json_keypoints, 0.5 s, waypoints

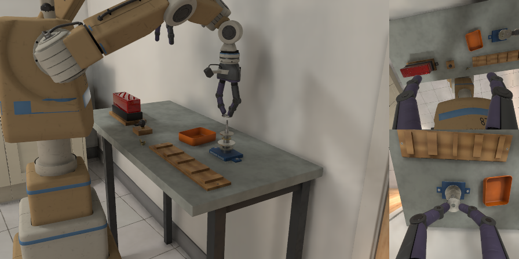R 502 -205 147, -1 0 -100, -13 99 0, 17, tips 0 -17 146, 0 17 147. L 401 82 345, 0 0 -100, 0 -100 0, 126, tips 0 75 146, 0 -74 147. Base. Camera -38 -1162 437, 39 87 -31, 91 -41 1
{"right": {"points": [502.8, -205.6, 266.8, 504.3, -223.6, 146.7, 499.7, -187.3, 146.8], "thumb": [0.0, -16.6, 146.0], "index": [0.0, 16.6, 146.7]}, "left": {"points": [401.2, 81.7, 465.4, 400.9, 8.9, 345.2, 400.9, 155.0, 345.6], "thumb": [0.0, 74.5, 146.0], "index": [0.0, -74.1, 146.5]}, "base": [0.0, 0.0, 0.000]}

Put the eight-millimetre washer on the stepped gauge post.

{"right": {"points": [503.0, -206.0, 258.5, 504.4, -216.6, 138.5, 501.7, -195.0, 138.5], "thumb": [0.0, -9.6, 143.3], "index": [0.0, 6.7, 142.9]}, "left": {"points": [401.1, 81.2, 465.4, 400.8, 8.3, 345.3, 400.8, 154.4, 345.6]}, "base": [0.1, 0.0, 0.000]}
